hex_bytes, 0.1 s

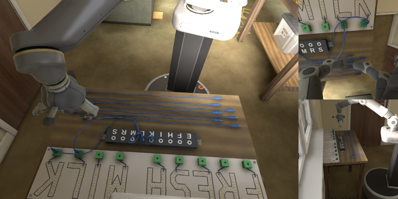R -240 514 300, -7 100 7, -98 -8 18, 23, tips 0 -24 158, 30 124 157, 0 22 160, -30 125 157. Base. Camera 645, 1 82 58, 100 -2 0

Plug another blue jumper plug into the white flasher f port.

7BB81482F7F2899968D95800800800800800800800800800800800800800800800
